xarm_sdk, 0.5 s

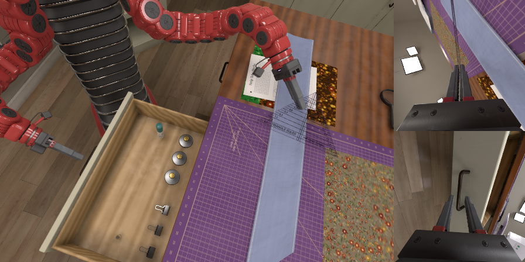R 481 -216 80, 54 54 -64, 45 45 77, 27. L 715 484 295, 87 11 -48, -49 9 -87, 2. Camera 867 -2 848, -35 25 -90, 46 89 7
right.set_servo_cartesian([481.1, -216.3, 79.7, 129.8, -0.1, 134.9])
right.set_gripper_position(285)
left.set_servo_cartesian([714.8, 483.9, 295.0, -118.8, 7.6, -87.0])
left.set_gripper_position(24)

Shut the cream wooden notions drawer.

right.set_servo_cartesian([506.2, -192.0, 49.7, 129.8, -0.1, 134.9])
left.set_servo_cartesian([700.6, 490.0, 231.1, -123.4, 8.7, -88.8])
left.set_gripper_position(1)
